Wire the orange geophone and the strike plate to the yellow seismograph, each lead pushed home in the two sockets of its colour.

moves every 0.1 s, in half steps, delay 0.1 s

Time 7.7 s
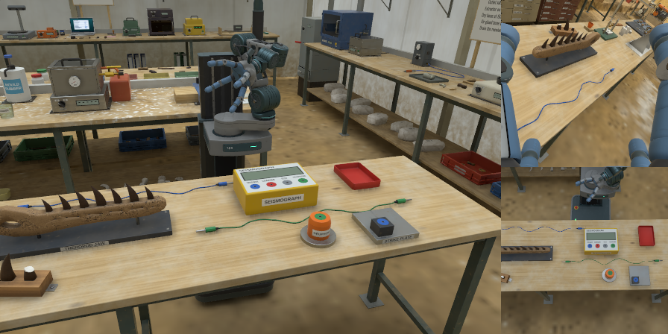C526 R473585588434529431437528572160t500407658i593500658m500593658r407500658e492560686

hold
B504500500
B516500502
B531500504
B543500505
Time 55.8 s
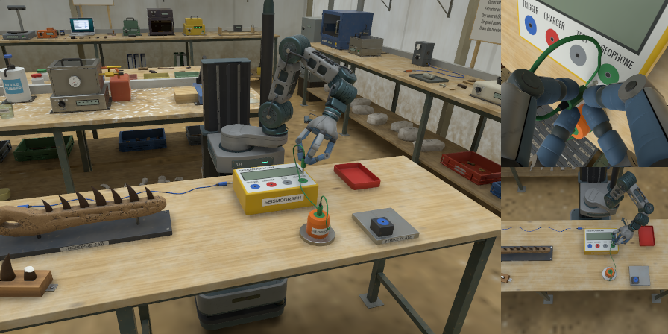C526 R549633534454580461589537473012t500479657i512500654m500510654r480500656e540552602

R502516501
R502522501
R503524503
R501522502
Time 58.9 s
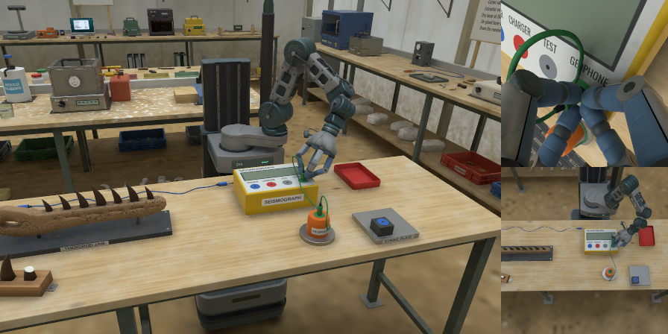C526 R550647534454580461589537473005t500483654i510500653m500506652r484500654e545554599

R498500499i465500469m500467471r538500470
R498498499
R498494499t500525484i465500470m500468471
R498490499t500524485i466500471m500469473r537500472
R498486499t500516491i477500482m500480484r526500482
R499482502t500502499i498500497m500501498r507500496
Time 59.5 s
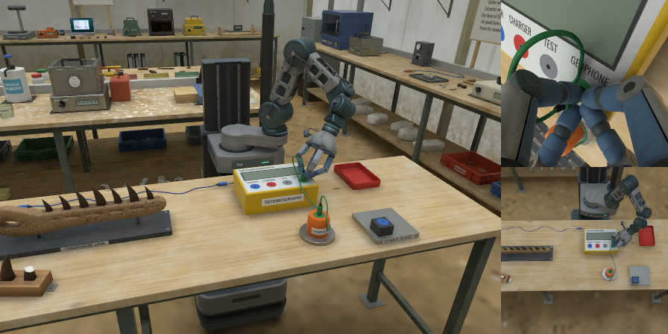C526 R550646534455580462589537473005t500482654i510500653m500507652r484500654e544553599

R501478504t500483503i524500504m500527505r482500503
R503478505t500480503i526500504m500528505r479500503
R501486504t500479504i522500504r475500504
Rt500492501r487500501
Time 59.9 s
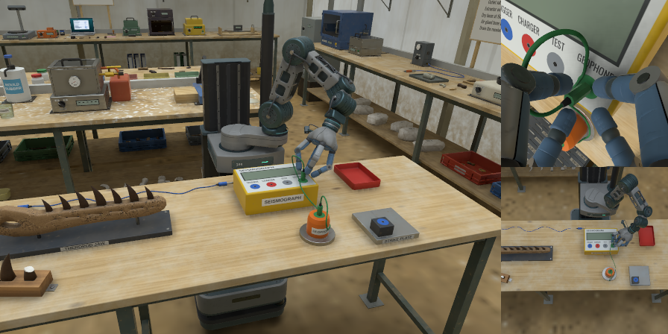C526 R550643535454580461589537472048t500464657i532500657m500531657r466500657e543553600

Rt500499500r497500500
Rt500502500m500502500r502500500
Rt500502500
R499500498t500505500i495500500m500495500r510500500
R495498494t500506500m500495500r505500500
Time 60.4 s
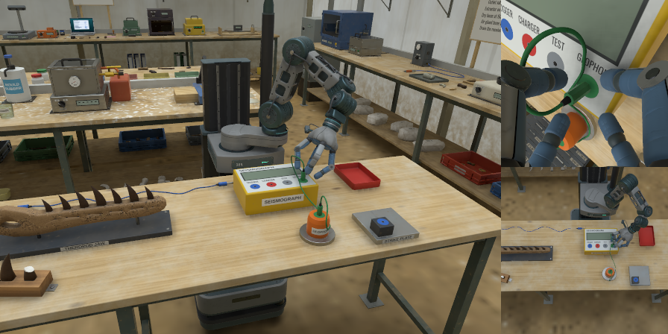C526 R550643535454580461589537472052t500464658i535500658m500535657r465500658e543553600

R492496491i495500500m500495500r506500500
R492494491t500505500i495500500m500495500r504500500
R494494494t500505499i493500498m500493498r508500498
Rt500516493i476500489m500476489r525500489
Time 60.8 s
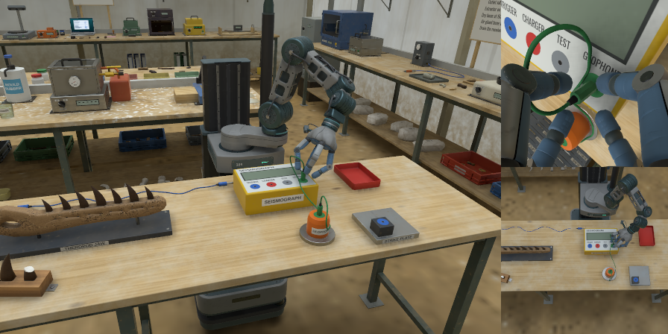C526 R549642533454580461589537473038t500471657i528500657m500528657r472500657e542553600

Rt500506498i491500497m500492497r509500497
Rt500512495i482500492m500483492r517500492
Rt500497504i506500506m500507506r494500506
Rm500506506
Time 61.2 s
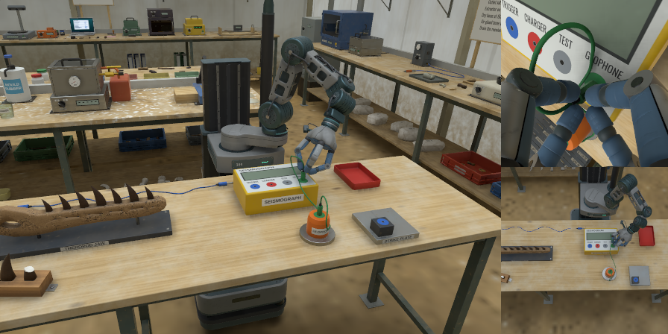C526 R549642533454580461589537472012t500482654i512500651m500513651r487500652e542553600

Rt500491504i507500506m500507506r494500506
Ri500500502m500500502r495500502
Ri496500500m500496500
Rt500499500i495500500m500496500
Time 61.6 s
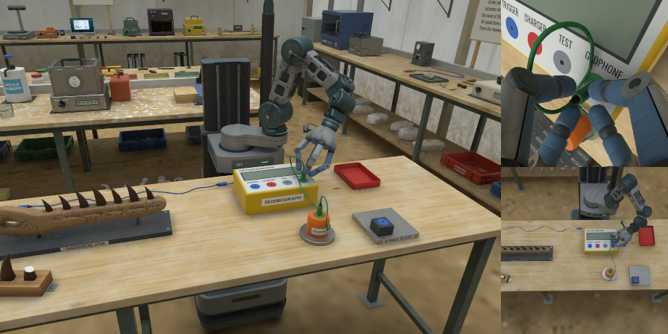C526 R549642533454580461589537472026t500474658i517500657m500519657r480500657e542553600

Ri496500500m500496500
Ri496500500m500496500
Ri496500500m500496500
Ri496500500m500496500
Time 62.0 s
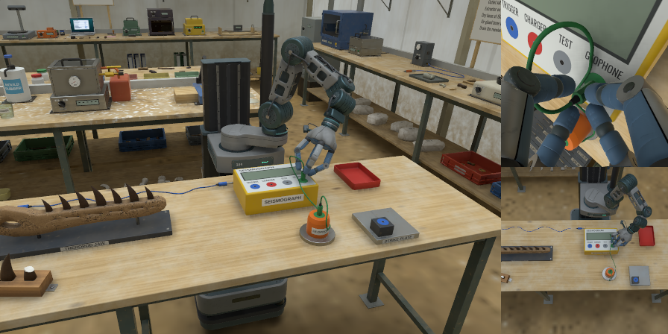C526 R549642533454580461589537472021t500474658i513500657m500514657r479500657e542553600

Ri496500500m500496500
Ri495500500m500495500
Ri495500500m500495500
Ri499500499m500494499
Rm500493499
Rm500492499
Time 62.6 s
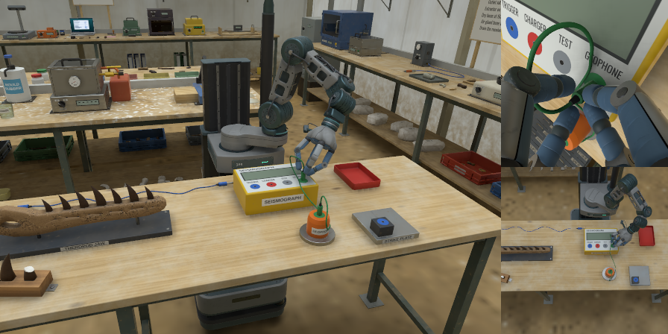C526 R549642533454580461589537472018t500474658i511500658m500511659r479500657e542553600

Rm500492498
Rt500506498i489500495m500488494r508500497
Rm500489493
R498500499t500505500i493500499m500495497r504500500
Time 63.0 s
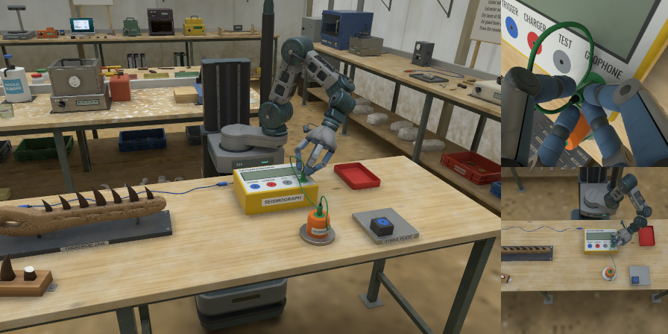C526 R549642533454580461589537473011t500478656i511500658m500508659r484500656e542553600

Rm500496498r501500502
Rt500502501i495500499m500496498r501500502
Rt500504501i497500498r503500501
Rt500504500r499500500
Rt500501500i493500497m500493497r503500499
Rt500505497i485500493m500486493r509500495
Rr510500496
